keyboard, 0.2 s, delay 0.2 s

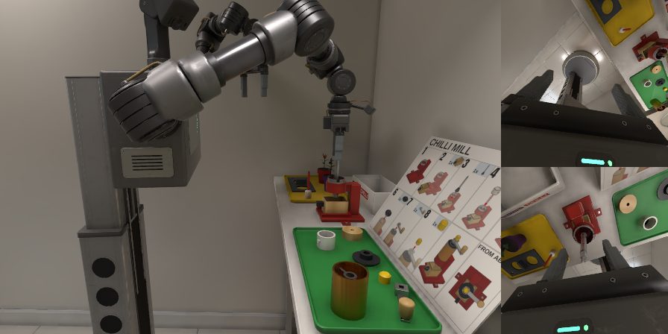R 261 163 885, 0 100 0, -18 0 -98, 65. L 12 -21 1109, 0 100 0, 58 0 -82, 110. Camera 364, 0 22 98, 100 1 0

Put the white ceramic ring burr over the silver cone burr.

R> a30 f6 s28 q11 l4
